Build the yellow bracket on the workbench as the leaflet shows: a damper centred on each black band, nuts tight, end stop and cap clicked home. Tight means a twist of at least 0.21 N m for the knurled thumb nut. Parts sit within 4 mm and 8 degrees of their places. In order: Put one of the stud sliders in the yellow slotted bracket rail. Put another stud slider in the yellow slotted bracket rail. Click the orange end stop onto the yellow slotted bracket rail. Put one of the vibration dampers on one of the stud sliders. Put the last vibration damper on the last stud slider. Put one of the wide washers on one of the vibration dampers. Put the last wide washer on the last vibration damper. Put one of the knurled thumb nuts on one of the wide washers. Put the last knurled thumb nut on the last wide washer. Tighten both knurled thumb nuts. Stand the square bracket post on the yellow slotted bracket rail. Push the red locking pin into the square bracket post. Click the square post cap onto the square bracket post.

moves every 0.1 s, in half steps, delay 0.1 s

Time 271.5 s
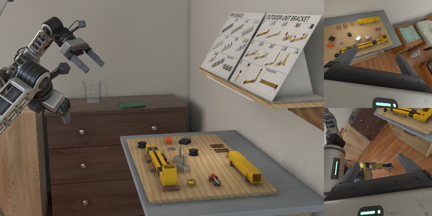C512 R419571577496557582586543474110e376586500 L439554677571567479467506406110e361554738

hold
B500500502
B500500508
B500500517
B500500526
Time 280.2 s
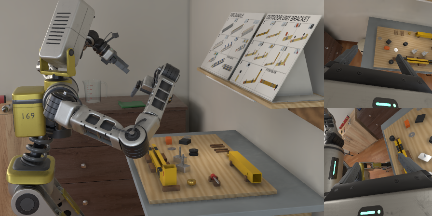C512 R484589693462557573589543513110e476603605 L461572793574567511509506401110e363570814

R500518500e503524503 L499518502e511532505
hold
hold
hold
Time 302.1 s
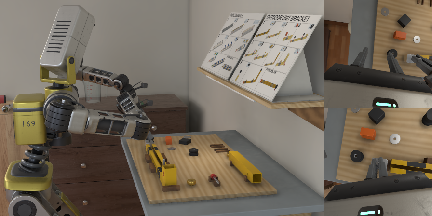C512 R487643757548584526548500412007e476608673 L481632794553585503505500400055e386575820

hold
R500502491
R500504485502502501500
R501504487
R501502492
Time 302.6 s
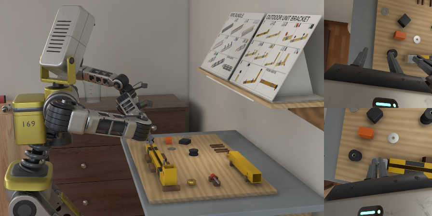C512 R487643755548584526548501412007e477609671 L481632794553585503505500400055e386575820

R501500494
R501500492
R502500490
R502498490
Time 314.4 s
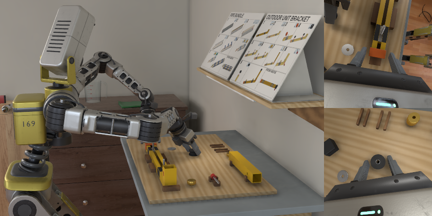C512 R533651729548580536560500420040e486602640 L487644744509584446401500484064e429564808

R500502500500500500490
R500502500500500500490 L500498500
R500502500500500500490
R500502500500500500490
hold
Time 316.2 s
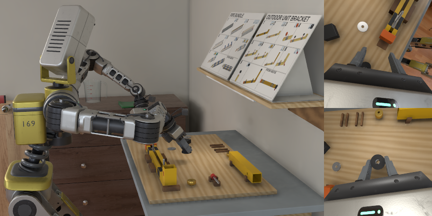C512 R523641705555580524539500408037e485597622 L485641763526585453413500451064e414561814

R460480399500530500500 L495502559504468502500
R458480398498530499500 L495500555502470501500
R459478400497530501500 L495500546502476501500
R461480406499528502500 L496500533502482501500
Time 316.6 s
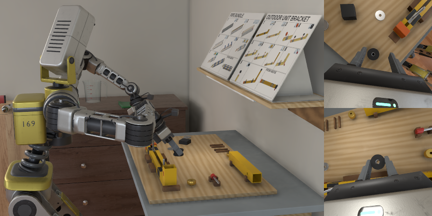C512 R514636683559580511519500402037e480595606 L484641775535585461426500432064e405561816

R471484423500522500500 L499500517
R478490446500516500500
R488496473
R497498492499504502500
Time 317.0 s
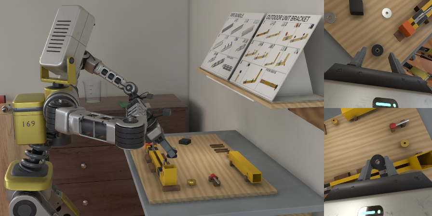C512 R508633669560580503504501400037e474594596 L483641778537586464430500428064e402560816

R501500498
hold
hold
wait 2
R485500493
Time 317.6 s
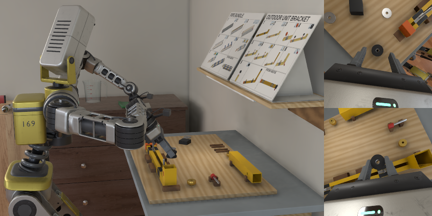C512 R508633668560580502503500400037e474593595 L483641778537586464430500428064e402560816

R470502489e491492485
R466502487e491494487
R472502489 Le499504502
R484502493
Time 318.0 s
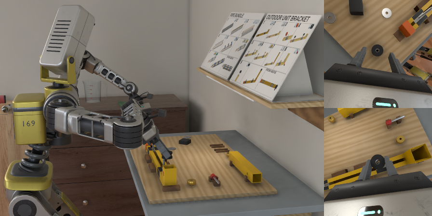C512 R503634666560580502503500400037e472593593 L483641778537586464430500428064e402560816

R495502498
R500504500
R500506500
R500508500
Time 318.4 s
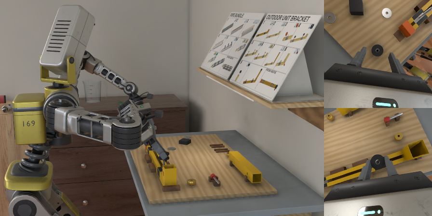C512 R501634665560580502503500400037e472593592 L483641778537586464430500428064e402560816

R500506500
R500504500
hold
hold
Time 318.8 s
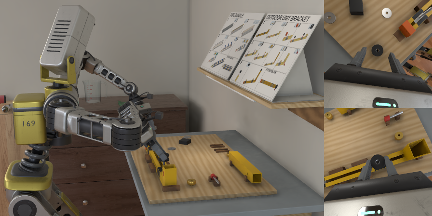C512 R501636665560580502503500400037e471594592 L483641778537586464430500428064e402560816

hold
R500518500
R500534500
R500540500
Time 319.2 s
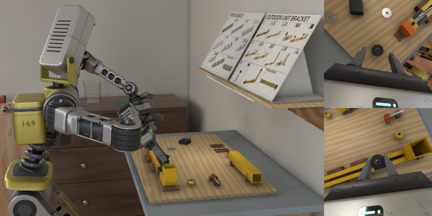C512 R501638665559580502503500400037e471594592 L483641778537586464430500428064e402560816

R500534500501500498519
R500520500
R500506500
hold
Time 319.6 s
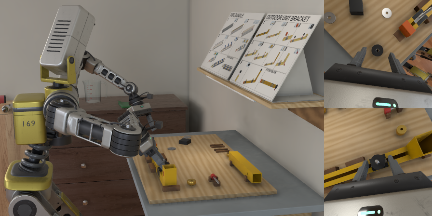C512 R501644665560580502503501400056e471598592 L483641778537586464430500428064e402560816

hold
hold
R496476500 L504522495
R491452500 L510542492499498502500
R489448500 L511548490
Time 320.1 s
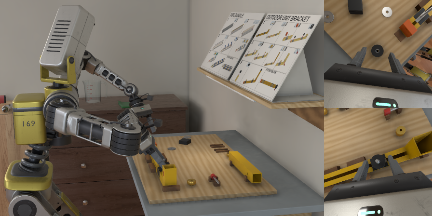C512 R500641665560580502503501400056e471598592 L484645778537586464430500428064e403561816

R489456500e504472502 L509540491
R494474499 L506524496
hold
hold
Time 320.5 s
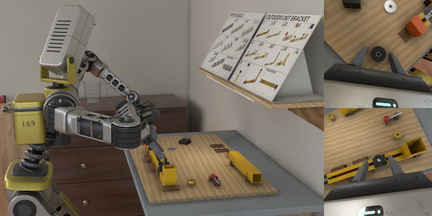C512 R498633665560580502503501400056e471592592 L486652776537586464431499428064e410562815

L498498499500500500460
L498500499500500500460
L500500500500500500460
L500500500500500500490
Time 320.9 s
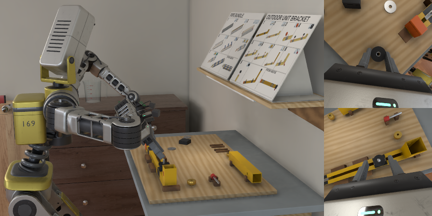C512 R498633665560580502503501400056e472592592 L486651776537586464431499428038e410562815

L500500500500500500490
L500500500500500500490
L500500500500500500490
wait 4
L501478492500498500500
L503458479500494500500
L503454449501488498500
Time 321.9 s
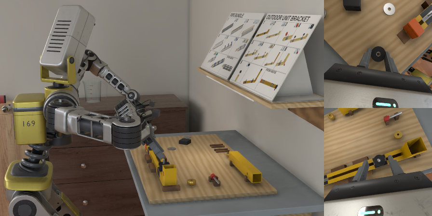C512 R499633665560580502503500400056e472592592 L486648775537586464432499427037e410561815

L504464423500484500500
L503476429500484500500
L502484448500488500500
L501486459500490500500e528458449
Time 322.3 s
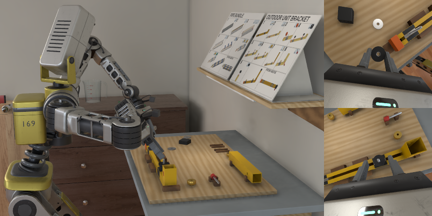C512 R499633665560580502503501400056e472592592 L487642761541586469440500420037e417545803

L503486460500492500500e522468457
L501486459497492501500e514482473
L500486456499490502500e509496491
L502484452500488500500e510504498
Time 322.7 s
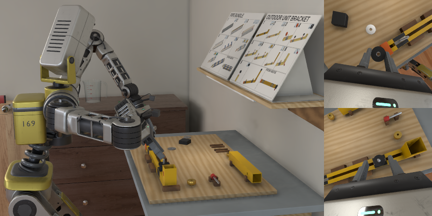C512 R499633665560580502503501400056e472592592 L487638752542586472445499416037e422538794

L505482450498486499500e514506498
L504484451498486499500e516508498
L504484453500488500500e518512499
L503484460500490500500e515512500
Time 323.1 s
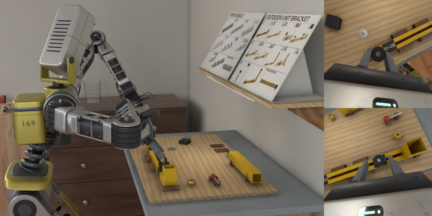C512 R498633665560580502503500400056e472592592 L488635742545586476453500412037e425538793

L501492478498494499500
L501498494
hold
hold
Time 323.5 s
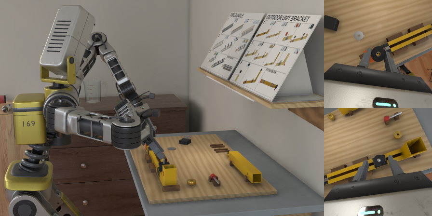C512 R499633665560580502503501400056e472593592 L488633737546586477457499410037e427540793

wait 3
L504502482e517512501
L508504464e532524501
L509504460e535530500
L509502467e530530502
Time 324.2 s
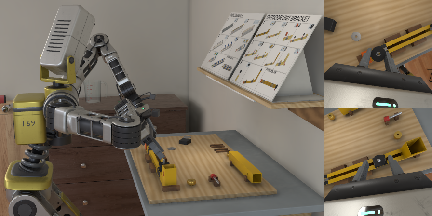C512 R499633665560580502503500400056e472592592 L489634734546586477457499410037e431543793

L506502481500500500500e519526506
Le508520510
L500504500e503518512
L498506499e504516511
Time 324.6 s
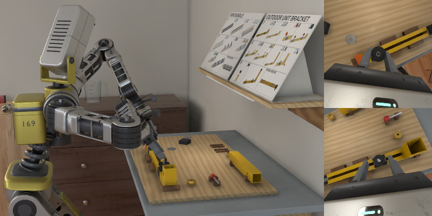C512 R499633665560580502503501400056e472592592 L490634729546586477457500410037e435548794

L498508499e504516511
L500506500e505518509
L500506500e504514506
hold
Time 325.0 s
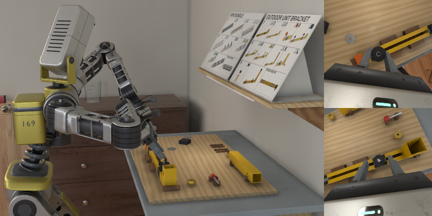C512 R498633665560580502503501400056e472592592 L490636729546586477457500410037e436552797

hold
hold
L500516500
L499534502
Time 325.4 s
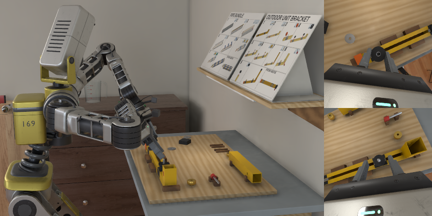C512 R498633665560580502503501400056e472593592 L490636729546586477457500410037e436552797

L499540502
L500534500500500500519
L500520500
hold
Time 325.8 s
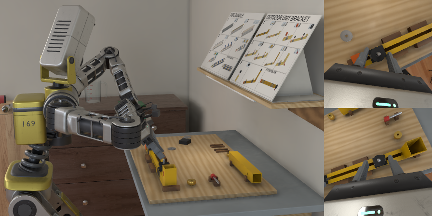C512 R499633665560580502503501400056e472593592 L490644729546586477456500410056e440557797

hold
hold
hold
L497476501
L497454507
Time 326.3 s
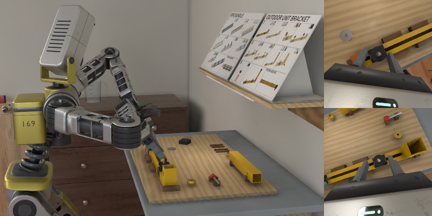C512 R499633665560580502503500400056e472593592 L490644729546586477457500410056e440558797

L510448522501502498500
L530456540
L551474556498504499500
L563496564499506497500
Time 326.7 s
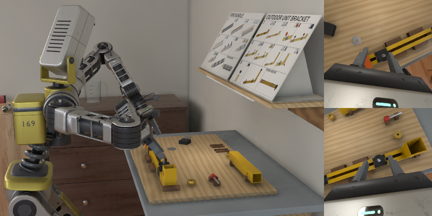C512 R498633665560580502503501400056e472593592 L494634735547585477455500410056e433552799

L563522564499506497500
L556536556499504497500
L541538540499504497500
L524532524
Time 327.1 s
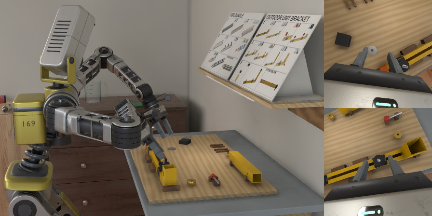C512 R499633665560580502503501400056e472593592 L507639748547584474452499412056e432557803

L510518511501502498500
L504506502
hold
L500500500
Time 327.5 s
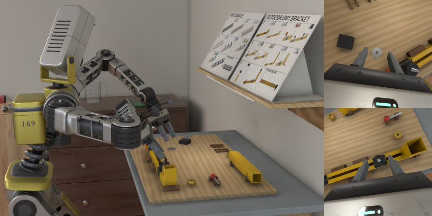C512 R498633665560580502503501400056e472593592 L509642750547584473451500413056e433561804

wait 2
L506520496
L511538494
L512544492500498500500e526522490
L510538493
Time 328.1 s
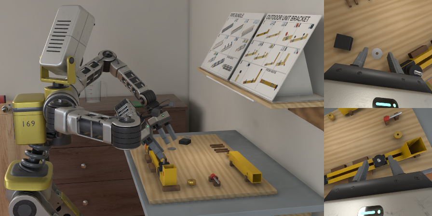C512 R498633665560580502503501400056e472593592 L510646750547584473451500413056e436562803

L506526496
L503514499
hold
hold
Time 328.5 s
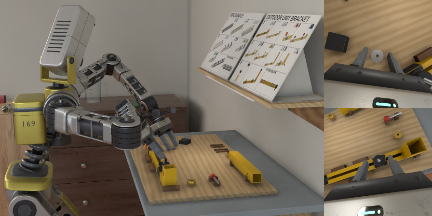C512 R498633665560580502503501400056e472593592 L512652749548584474452500412056e440565801

L500502500500500500460
L500502500500500500460
L500502500500500500461
hold
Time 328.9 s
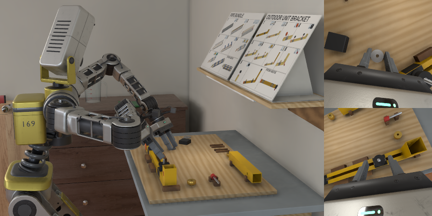C512 R498633665560580502503501400056e472593592 L512652749548584474452500412036e440565802

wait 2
L496482498500502500500
L491464496500504500500
L474450484500510500500
L457450474500516500500
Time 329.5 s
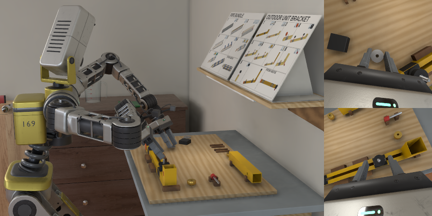C512 R499633665560580502503500400056e472593592 L511648748548584473451500413036e438563802

L449450468500520500500
L447452467500522500500
L455462473500518500500
L469476482500512500500
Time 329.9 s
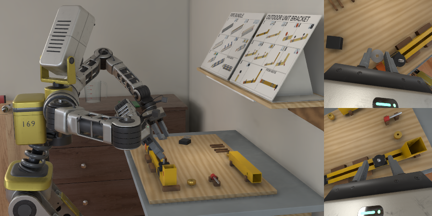C512 R499633665560580502503501400056e472593592 L500637742544584467439500421036e430558805

L484488491499506502500
hold
L500500500
hold
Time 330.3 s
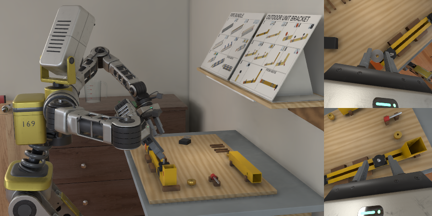C512 R499633665560580502503501400056e472593592 L496634740541584464435500424036e428557806

hold
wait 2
L493500486
L487500470
L483500459
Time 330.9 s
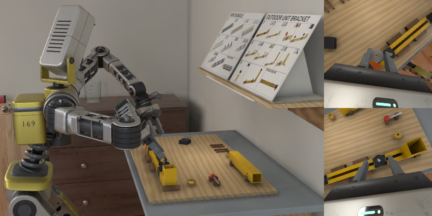C512 R499633665560580502503500400056e472593592 L495634738541584464435500424036e428557806

L481502459e520488480
L483502464
L486502472
L492502483
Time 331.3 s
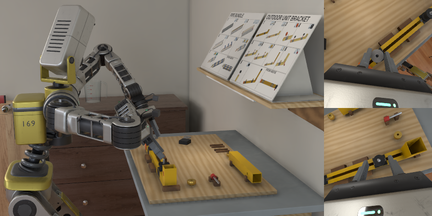C512 R499633665560580502503500400056e472592592 L491634729541584464435500424036e432554801

L498502495
L500504500
L502506501
L500508500
